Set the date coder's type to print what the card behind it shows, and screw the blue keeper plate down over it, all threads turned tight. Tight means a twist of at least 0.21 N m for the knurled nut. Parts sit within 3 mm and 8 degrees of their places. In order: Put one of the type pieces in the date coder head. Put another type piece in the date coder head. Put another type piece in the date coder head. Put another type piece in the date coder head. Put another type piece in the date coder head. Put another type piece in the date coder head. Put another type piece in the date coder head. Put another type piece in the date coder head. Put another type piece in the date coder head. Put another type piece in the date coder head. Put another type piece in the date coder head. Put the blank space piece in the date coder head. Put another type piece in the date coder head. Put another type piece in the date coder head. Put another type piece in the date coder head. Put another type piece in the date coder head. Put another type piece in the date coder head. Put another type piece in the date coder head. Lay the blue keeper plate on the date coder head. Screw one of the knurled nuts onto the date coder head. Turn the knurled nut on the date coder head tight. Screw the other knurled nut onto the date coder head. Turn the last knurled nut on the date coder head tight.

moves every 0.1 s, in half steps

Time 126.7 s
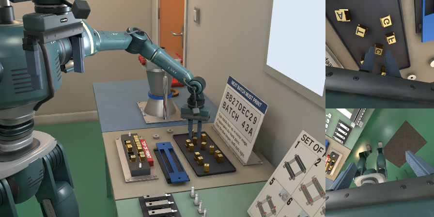C522 R449558431500600500454500411110e381515404 L532676607500600499405500530023e471580624

hold
hold
hold
L500506500
L502512499
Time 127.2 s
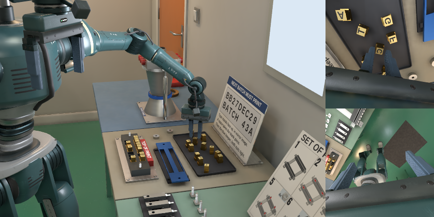C522 R449558431500600500454500411110e381515404 L533676607500600500405500531023e472581624

L502520499500502500500
L500524500
L500520500
L500510500
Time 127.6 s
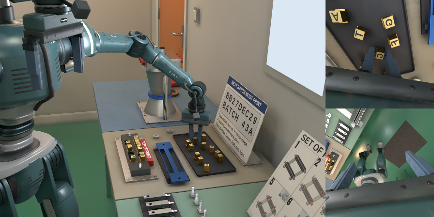C522 R449558431500600500454500411110e381515404 L533681607500600500405500532023e473584622

hold
L500502500500500500477
hold
hold
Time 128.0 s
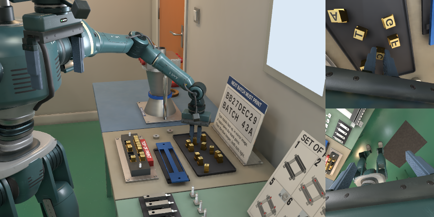C522 R449558431500600500454500411110e381515404 L533681607500600500405500532016e473584622

L500500500
hold
L500492500
L500484500
L500468500
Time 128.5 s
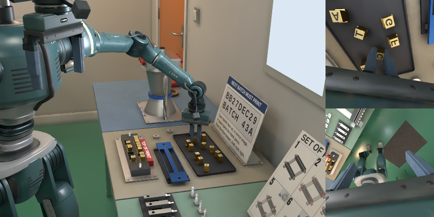C522 R449558431500600500454500411110e381515404 L533680607500600500405500532015e473583623

L500456500
L496450498
L490452494500496500500
L470460485500492500500
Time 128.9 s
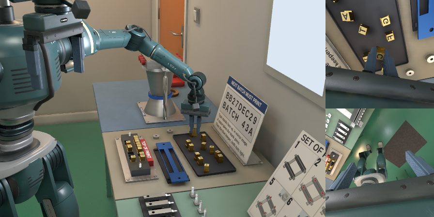C522 R449558431500600500454500411110e381515404 L532670607500600500405500531015e470577626

L447476473500486500500
L418490458500480500500
L396496445500474500500
L384500440501470502500
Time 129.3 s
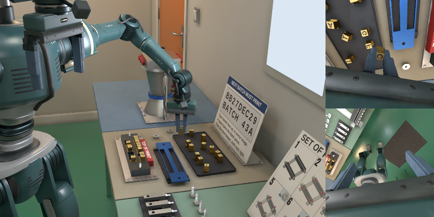C522 R449558431500600500454500411110e381515404 L515666598501600500401501516015e463567631

L381500439499470503500
L379502439498470501500
L380500438500470500500
L386500439500470500500
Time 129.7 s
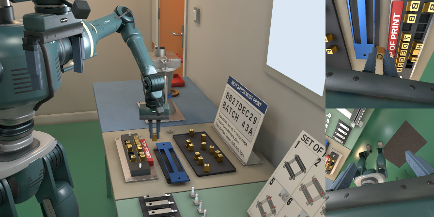C522 R449558431500600500454500411110e381515404 L489666584500600500400501494015e459561632

L399502445498472501500
L419506457498478501500
L446510471500486500500
L473520486501492502500
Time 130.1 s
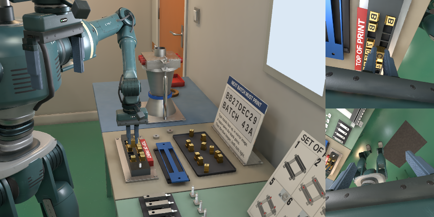C522 R449558431500600500454500411110e381515404 L471667575501600500402501478015e460564632

L491526496
L498524501
L500516500
L502508499
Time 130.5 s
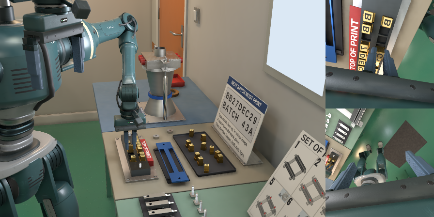C522 R449558431500600500454500411110e381515404 L470672574500600500403500477015e462568631

hold
L500500500
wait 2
L500504500
L501508502500502500500
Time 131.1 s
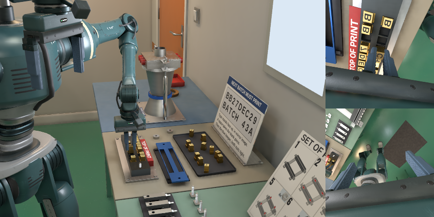C522 R449558431500600500454500411110e381515404 L470673574500600500403500477015e463569631

L501510502
L500512500
L500512500
L500512500500500500510
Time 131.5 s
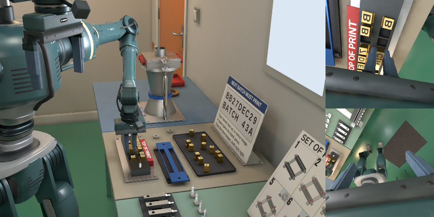C522 R449558431500600500454500411110e381515404 L470675574500600500403500478015e463571630

L501508502500500500508
hold
L500500500
hold
hold
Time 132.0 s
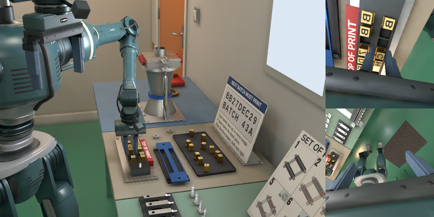C522 R449558431500600500454500411110e381515404 L470677574500600500403500478023e464571630

L500492500
L500484500
L500476500
L503474501
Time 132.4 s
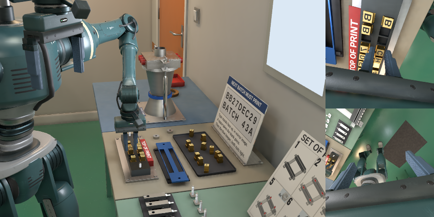C522 R449558431500600500454500411110e381515404 L470673574500600500403500478023e463569631

L514480504500504500500
L530490508500510500500
L559496519500516500500
L588500528500524500500
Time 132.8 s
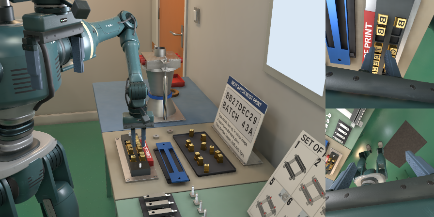C522 R449558431500600500454500411110e381515404 L480670577500600500401500487023e462566631

L610504533500530500500
L623506537500534500500
L627508540500536500500
L629510539499538498500
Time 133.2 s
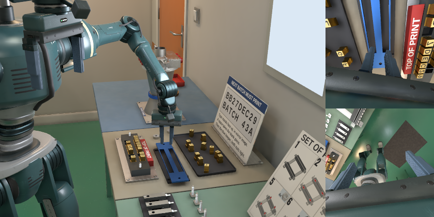C522 R449558431500600500454500411110e381515404 L504672585500600500400500509023e465571630

L629514539500538500500
L626514538500536500500e543550466
L611514535500532500500
L597510532501528497500
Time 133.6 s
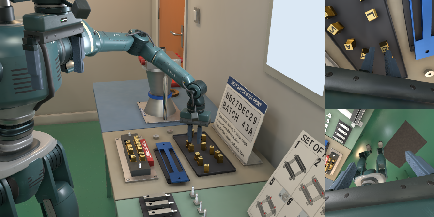C522 R449558431500600500454500411110e381515404 L534675593499600499407499537023e473582622

L563510521501520497500
L538506513502512499500
L517502506
hold
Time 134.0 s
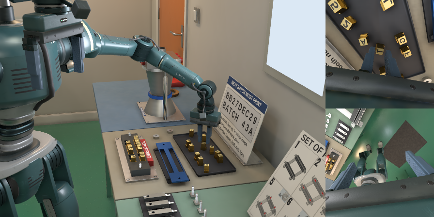C522 R449558431500600500454500411110e381515404 L541676596500600500410500544023e478586617

hold
hold
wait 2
L500516500500502500500
L500530500
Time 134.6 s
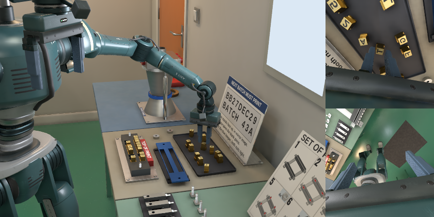C522 R449558431500600500454500411110e381515404 L541677596500600500411500545023e478587617

L500526500
L500516500
hold
L499502498500500500477
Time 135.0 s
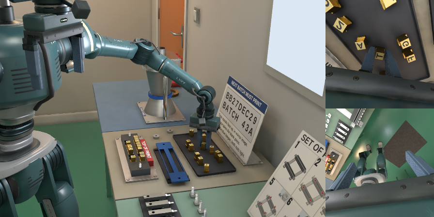C522 R449558431500600500454500411110e381515404 L541681596500600500411500545023e479589616

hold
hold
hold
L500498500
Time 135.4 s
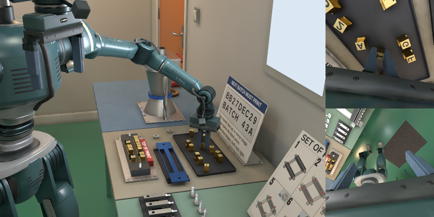C522 R449558431500600500454500411110e381515404 L541681596500600500411500545015e479589616

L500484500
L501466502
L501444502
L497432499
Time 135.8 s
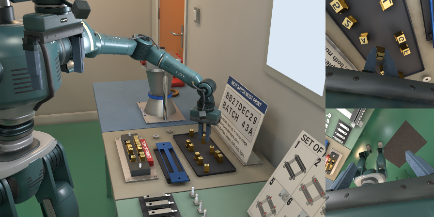C522 R449558431500600500454500411110e381515404 L541672596500600500411500545016e477585618

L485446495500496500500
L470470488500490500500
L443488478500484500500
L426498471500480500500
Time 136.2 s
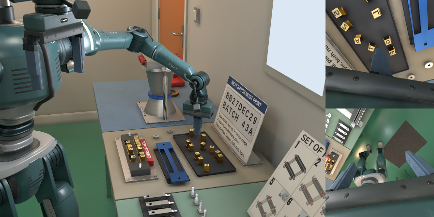C522 R449558431500600500454500411110e381515404 L532666592501600500407501537000e473579624

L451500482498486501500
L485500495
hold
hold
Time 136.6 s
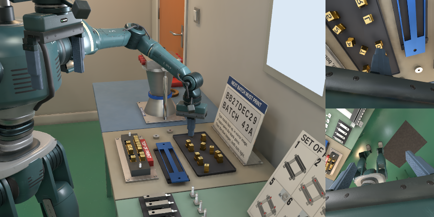C522 R449558431500600500454500411110e381515404 L527666591500600500406500533000e470576626

hold
L511508503500506500523
L526520508500512500500
L544534516500520500500
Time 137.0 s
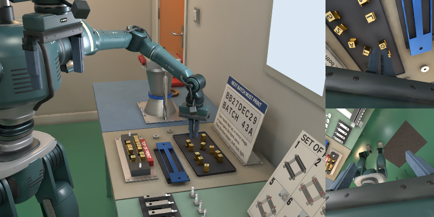C522 R449558431500600500454500411110e381515404 L531669592500600499408500539012e472578624

L553540520500526500500
L547536517500522500500
L532524511502516499500
L516510504
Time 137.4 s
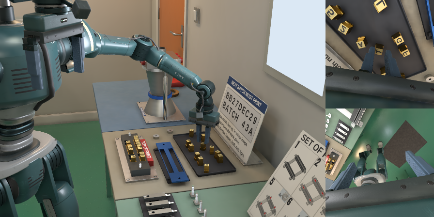C522 R449558431500600500454500411110e381515404 L540676595500600500415500552023e477586618

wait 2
L500500500500500500500
hold
L500502500
L499516503
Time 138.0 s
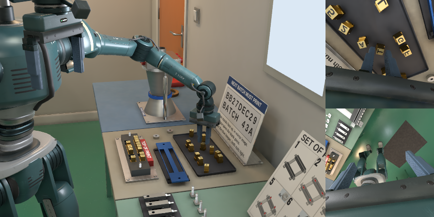C522 R449558431500600500454500411110e381515404 L541676595500600500415500552023e477587618

L499530503
L498526501
L500514500
L500506500
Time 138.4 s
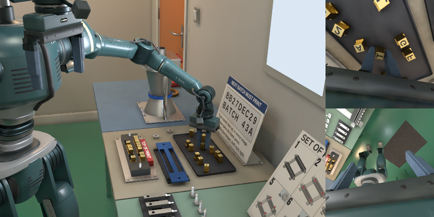C522 R449558431500600500454500411110e381515404 L540681595500600500415500552023e478589616

L500502500500500500477
hold
L500500500
hold
L500498500
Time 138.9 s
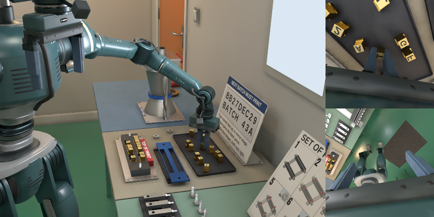C522 R449558431500600500454500411110e381515404 L540681595500600500415500552015e478589616

L500484500
L500466500
L500444500
L497432499
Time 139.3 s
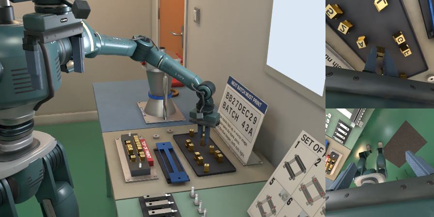C522 R449558431500600500454500411110e381515404 L540676595500600500415500552015e477586618

L488444495500496500500
L470470488500490500500
L441488479500482500500
L415498469500474500500
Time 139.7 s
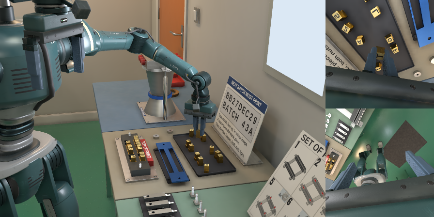C522 R449558431500600500454500411110e381515404 L533666593500600500411500545015e472579624

L394500460500466500500
L379500455500460500500
L373502453498458501500
L374502451498458501500
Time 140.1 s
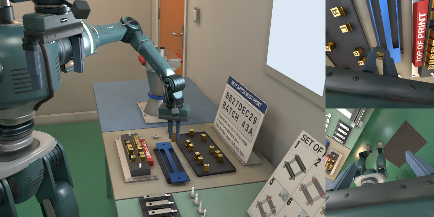C522 R449558431500600500454500411110e381515404 L511666585501600501403501522015e464570630

L372500452499458503500
L378500453498460501500
L390500458500464500500
L405500465500468500500
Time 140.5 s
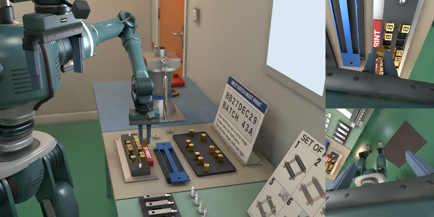C522 R449558431500600500454500411110e381515404 L483666574501600500400501492015e462567631

L435506475498478501500
L464512486499486503500
L484520493
L496526498
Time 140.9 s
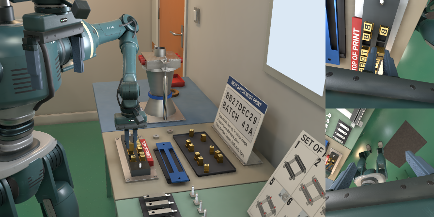C522 R449558431500600500454500411110e381515404 L471669569500600500403500477015e463570630

L500524500
L500516500
L500508500
hold
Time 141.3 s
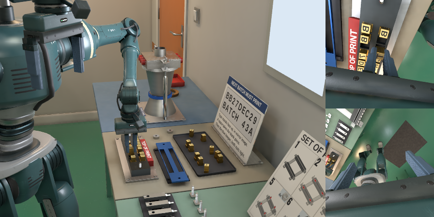C522 R449558431500600500454500411110e381515404 L471673569499600500403499477015e464573630

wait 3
L502500499
L502502499
L502506499
L500510500
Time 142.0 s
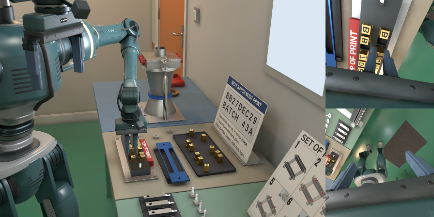C522 R449558431500600500454500411110e381515404 L471673569500600500403500477015e465573629

L500512500
L500510500
L500510500
L503508501500500500510
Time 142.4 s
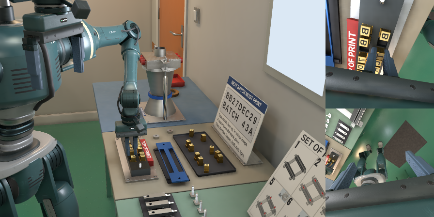C522 R449558431500600500454500411110e381515404 L471676569500600500403499477015e465575629

L503504501499500498508
hold
hold
hold
hold
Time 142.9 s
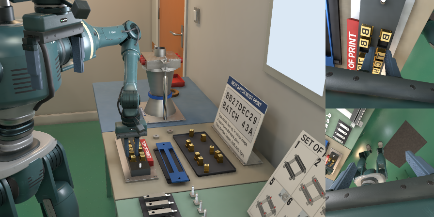C522 R449558431500600500454500411110e381515404 L471676569500600499403500477023e465575629

L500486500
L500472500503500501500
L502472499
L510480501500498500500
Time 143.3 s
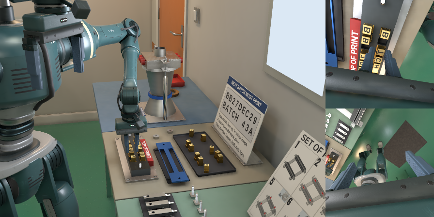C522 R449558431500600500454500411110e381515404 L471672569500600501403500477023e465573630

L534488503500496500500
L561496506500492500500
L590500512500488500500
L615502514500486500500
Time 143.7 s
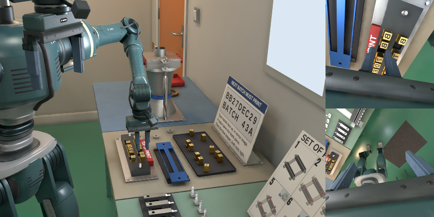C522 R449558431500600500454500411110e381515404 L484670571500600501404500472023e465572629

L628502514498484501500
L631504514500482500500
L632508516500482500500e537538469
L636512516499482498500e544540460
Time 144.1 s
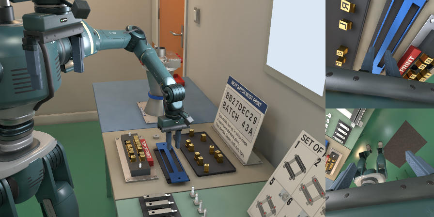C522 R449558431500600500454500411110e381515404 L514672574499600500409499459023e472580624

L635514517501484497500
L630516517502484499500
L615514514502484499500
L598512513501486497500
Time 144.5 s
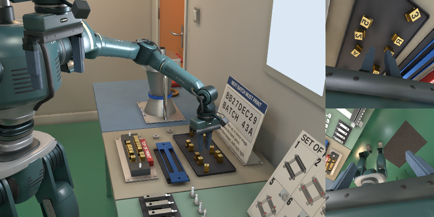C522 R449558431500600500454500411110e381516404 L542675577499600500415499448023e482590612

L571508510501492497500
L541506506502496499500
L518504503
hold
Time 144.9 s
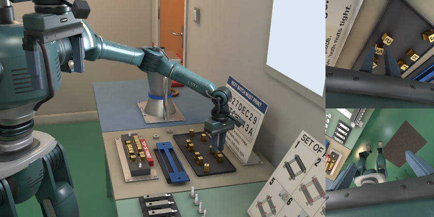C522 R449558431500600500454500411110e381516404 L552676578499600500417499444023e487594603

hold
L499500503
hold
hold
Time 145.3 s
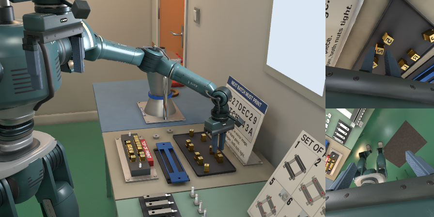C522 R449558431500600500454500411110e381516404 L553676579500600500417500444023e487593604

L501502502
hold
L500500500
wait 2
L500504500
